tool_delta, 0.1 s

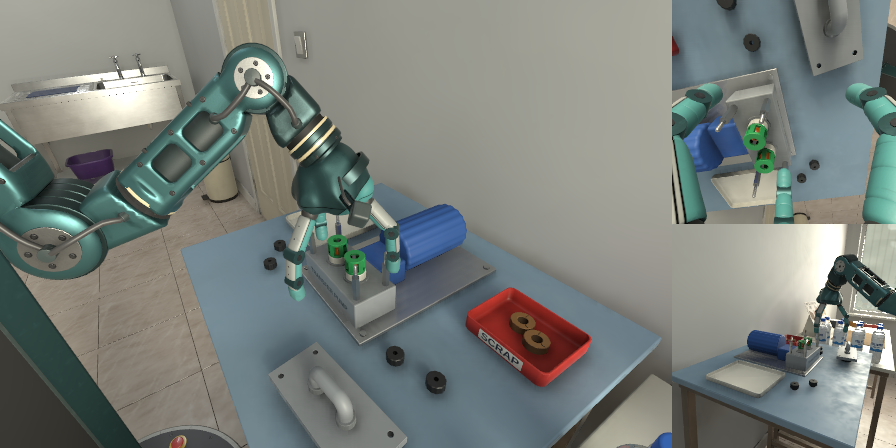R -17 288 374, 0 100 0, -98 0 19, 132, tips 0 -74 152, 65 37 152, -64 37 152. Base. Camera 435, -3 52 85, 100 6 0

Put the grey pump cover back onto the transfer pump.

R522496506500500504500t500500500i500499500m500500500 B500500500
